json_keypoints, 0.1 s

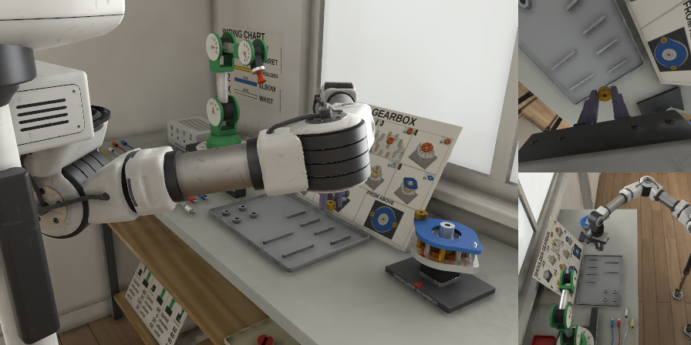R 762 -76 118, 1 1 -100, 85 -52 0, 23. Base. Camera -10 -605 538, 67 65 -36, 69 -72 0
{"arm": {"points": [761.6, -76.8, 238.0, 744.0, -64.3, 118.0, 780.7, -86.9, 118.0]}, "base": [0.0, 0.0, 0.000]}

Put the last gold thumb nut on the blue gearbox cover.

{"arm": {"points": [770.5, -140.6, 251.9, 755.6, -136.1, 131.9, 786.5, -142.7, 132.0]}, "base": [-0.1, 0.2, 0.000]}
